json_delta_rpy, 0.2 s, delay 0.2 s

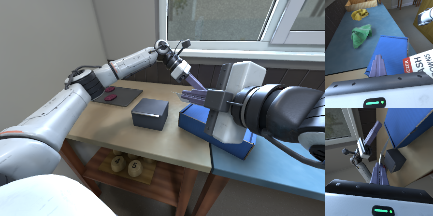R 426 157 206, 53 79 -31, -44 -5 -89, 0. L 611 145 143, 22 -76 -62, -96 -28 0, 0. Base. Head 34 33. Camera 144 50 349, 69 48 -54, 57 -82 0

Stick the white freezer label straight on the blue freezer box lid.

{"right": {"position": {"x": 25.7, "y": -28.1, "z": -3.6}, "rotation": {"roll": 0.3, "pitch": -0.9, "yaw": -3.0}}}
